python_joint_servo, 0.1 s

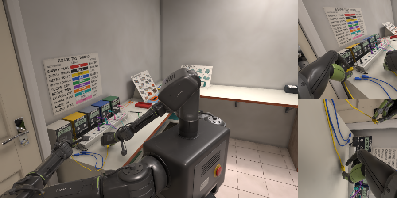R joints 96 19 -121 91 22 -46 46, 633 -44 21, 63 -34 -69, 54 84 9, 12, tips 14 28 124, 15 67 126, 6 44 74, -10 40 66, -21 39 60. L joints 80 55 -88 101 25 -23 81, 627 158 128, 46 -45 -76, -82 11 -56, 1, tips 16 -35 124, 16 -58 125, 7 -45 64, -10 -43 57, -22 -42 51. Torso joints 295. Base. Camera -286 483 665, 68 -66 -32, -71 -71 -2
right.servo_j([1.682, 0.331, -2.103, 1.580, 0.385, -0.797, 0.800])
right.gripper.move(0.012)
right.move_thumb(0.014, 0.028, 0.124)
right.move_index(0.015, 0.067, 0.126)
right.move_middle(0.006, 0.044, 0.074)
right.move_ring(-0.010, 0.040, 0.066)
right.move_little(-0.021, 0.039, 0.060)
left.servo_j([1.401, 0.954, -1.529, 1.757, 0.430, -0.395, 1.421])
left.gripper.move(0.001)
left.move_thumb(0.016, -0.035, 0.124)
left.move_index(0.016, -0.058, 0.125)
left.move_middle(0.007, -0.045, 0.064)
left.move_ring(-0.010, -0.043, 0.057)
left.move_little(-0.022, -0.042, 0.051)
torso.move(0.295)
base.move(0.000, 0.000, 0.000)

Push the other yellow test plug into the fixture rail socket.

right.servo_j([1.670, 0.330, -2.102, 1.576, 0.373, -0.797, 0.805])
right.move_index(0.016, 0.067, 0.126)
right.move_ring(-0.010, 0.040, 0.065)
left.gripper.move(0.000)
left.move_thumb(0.016, -0.042, 0.122)
left.move_index(0.017, -0.051, 0.123)
left.move_middle(0.007, -0.045, 0.063)
